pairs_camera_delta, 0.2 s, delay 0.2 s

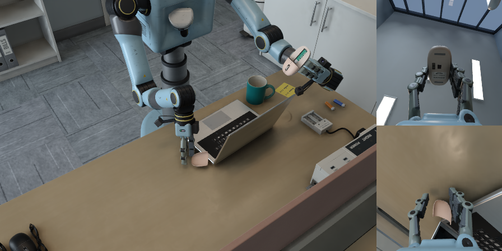R -6 114 1316, 5 91 40, 21 -40 89, 49. L 354 -206 1193, -70 -18 -69, 42 69 -60, 49. Camera 1022, -2 -71 -70

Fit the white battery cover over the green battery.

R: position x=+1 y=+1 z=-1 rotation rx=-0.5 ry=+0.0 rz=+0.1 grip=-2 | L: position x=+2 y=-1 z=+1 rotation rx=-0.1 ry=-0.1 rz=+0.0 grip=-5
